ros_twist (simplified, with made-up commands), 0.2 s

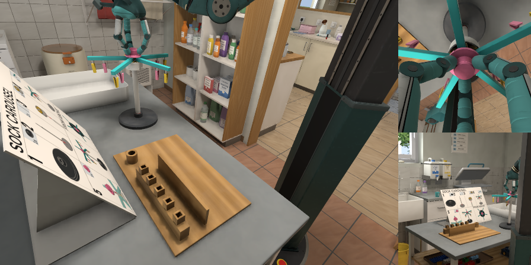R 619 -19 269, -1 0 -100, -47 -88 0, 24, tips 0 -21 152, 17 10 153, -18 10 152. Base. Camera 378 701 449, -1 -83 -56, -99 -5 9

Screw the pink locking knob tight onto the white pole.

twist: {linear: {x: -0.001, y: -0.002, z: 0.001}, angular: {x: -0.01, y: 0.00, z: -1.92}}
gripper: {position: 0.010}
thumb: {thumb_x: 0.000, thumb_y: 0.000, thumb_z: 0.000}
index: {index_x: 0.000, index_y: 0.000, index_z: 0.000}
middle: {middle_x: 0.000, middle_y: 0.000, middle_z: 0.000}
cmd_vel: {linear: {x: 0.000, y: 0.000}, angular: {z: 0.00}}
